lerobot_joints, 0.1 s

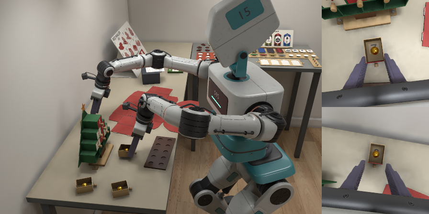R joints 96 38 -88 68 77 -84 50, 655 -308 864, 32 -11 -94, -33 -94 0, 56. L joints 110 13 -107 95 91 -66 62, 507 -17 833, 32 -12 -94, -35 -94 0, 46. Torso joints 220. Base. Camera 587 1027 1649, -17 -85 -50, -98 21 -3
{"right_j1.pos": 96.1, "right_j2.pos": 37.7, "right_j3.pos": -88.5, "right_j4.pos": 68.4, "right_j5.pos": 77.2, "right_j6.pos": -83.9, "right_j7.pos": 50.2, "right_grip.pos": 44, "left_j1.pos": 109.8, "left_j2.pos": 13.5, "left_j3.pos": -107.5, "left_j4.pos": 95.4, "left_j5.pos": 90.6, "left_j6.pos": -65.9, "left_j7.pos": 61.9, "left_grip.pos": 36, "t1.pos": 219.7, "forward.pos": 0.0, "left.pos": 0.0, "turn_left.pos": 0.0}

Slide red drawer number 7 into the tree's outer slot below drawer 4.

{"right_j1.pos": 96.1, "right_j2.pos": 37.6, "right_j3.pos": -88.5, "right_j4.pos": 68.4, "right_j5.pos": 77.2, "right_j6.pos": -83.9, "right_j7.pos": 50.2, "right_grip.pos": 44, "left_j1.pos": 109.9, "left_j2.pos": 15.1, "left_j3.pos": -106.8, "left_j4.pos": 94.1, "left_j5.pos": 91.7, "left_j6.pos": -66.5, "left_j7.pos": 58.2, "left_grip.pos": 35, "t1.pos": 219.8, "forward.pos": -0.1, "left.pos": 0.0, "turn_left.pos": 0.0}
